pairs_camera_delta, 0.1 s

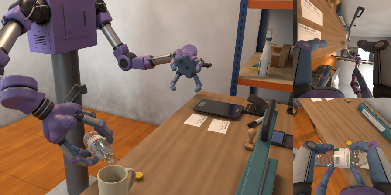R -148 147 815, 69 60 42, -12 66 -74, 78, tips 0 -50 178, 49 -3 178, -3 48 178, -49 4 178. L 184 -87 1264, -18 57 -80, 66 -53 -52, 132, tips 0 76 179, 75 0 179, 0 -75 179, -75 0 179. Camera 530, 0 -94 -35

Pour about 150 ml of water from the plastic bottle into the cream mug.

R: position x=+1 y=+6 z=+0 rotation rx=-6.4 ry=+1.2 rz=-3.2 grip=-15 thumb thumb_x=+0 thumb_y=+10 thumb_z=-3 index index_x=-15 index_y=+3 index_z=-4 middle middle_x=+3 middle_y=-17 middle_z=-5 ring ring_x=+16 ring_y=-4 ring_z=-5 | L: position x=+0 y=+0 z=+0 rotation rx=+0.0 ry=+0.0 rz=+0.0 grip=+1 index index_x=+0 index_y=+0 index_z=+0 middle middle_x=+0 middle_y=-1 middle_z=+0 ring ring_x=-1 ring_y=+0 ring_z=+0
